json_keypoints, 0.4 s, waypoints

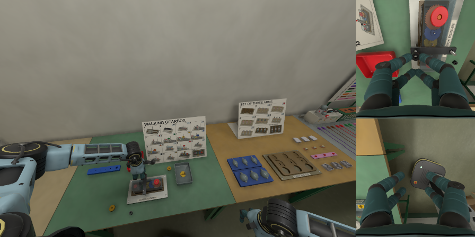R 261 -255 129, -1 0 -100, -95 -32 0, 41, tips 19 -29 131, 19 28 131, -19 28 131, -19 -29 131. L 390 284 102, -1 5 -100, -94 -33 0, 11, tips 19 14 130, 19 -14 131, -19 -6 130, -19 6 130. Base. Camera 136 16 779, 74 15 -66, 20 -98 0
{"right": {"points": [262.0, -255.1, 248.6, 290.3, -245.2, 128.4, 232.4, -264.8, 128.7], "thumb": [18.8, -29.0, 131.3], "index": [18.6, 28.4, 130.8], "middle": [-18.6, 28.4, 131.2], "ring": [-18.6, -29.1, 130.6]}, "left": {"points": [391.9, 278.0, 222.3, 375.5, 278.9, 102.4, 405.1, 289.3, 102.5], "thumb": [18.7, 13.6, 130.4], "index": [18.6, -14.0, 130.6], "middle": [-18.6, -6.1, 130.2], "ring": [-18.6, 5.8, 130.1]}, "base": [0.0, 0.0, 0.000]}

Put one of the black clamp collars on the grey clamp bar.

{"right": {"points": [261.8, -255.6, 248.5, 291.4, -245.0, 128.6, 232.3, -264.6, 128.4], "thumb": [18.8, -29.2, 131.3], "index": [18.6, 29.1, 130.8], "middle": [-18.6, 29.1, 131.2], "ring": [-18.6, -28.7, 130.7]}, "left": {"points": [392.4, 277.8, 214.3, 380.6, 281.2, 94.5, 399.4, 288.0, 94.5], "thumb": [18.7, 8.6, 128.7], "index": [18.6, -5.1, 127.6], "middle": [-18.6, 1.2, 126.5], "ring": [-18.6, -2.6, 126.9]}, "base": [-0.1, -0.4, 0.000]}
